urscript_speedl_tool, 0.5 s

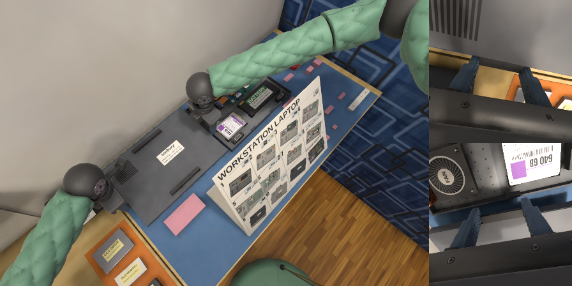R -49 740 418, 0 100 0, 71 0 -70, 59. L -315 741 154, 0 100 0, 71 0 -70, 59. Base. Camera 793, -2 90 43, 100 2 0

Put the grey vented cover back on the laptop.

speedl(in_tool([0.216, 0.000, -0.017, 0.00, -0.01, -0.01]), a=5) # right
rq_move(145) # right
speedl(in_tool([0.216, 0.005, -0.018, 0.00, 0.00, 0.00]), a=5) # left
rq_move(146) # left
set_base([0.000, 0.000, 0.003])
